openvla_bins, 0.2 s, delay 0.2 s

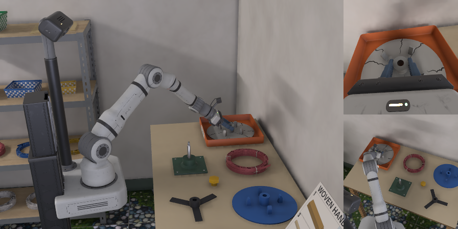R 312 63 2256, 82 51 25, 3 40 -92, 39. Base. Camera 1002, -4 -92 -40

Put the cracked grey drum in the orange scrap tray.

128 129 128 128 127 130 127 128 128 128
